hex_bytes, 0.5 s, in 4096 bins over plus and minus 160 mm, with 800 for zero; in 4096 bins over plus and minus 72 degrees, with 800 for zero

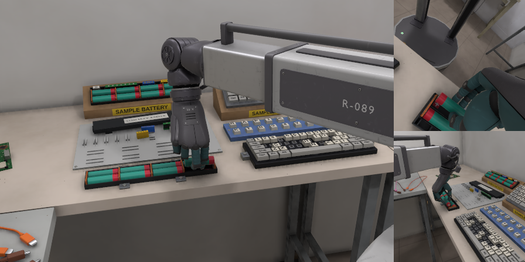R -17 467 802, -6 95 30, 16 31 -94, 14, tips 15 34 121, 24 63 122, 6 63 122, -8 28 65, -17 31 57. Base. Camera 494, -2 44 90, 100 4 0

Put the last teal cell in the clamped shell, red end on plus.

7FB7F88258048157EBFFF800800800800800800800800800800800800800800800800800800
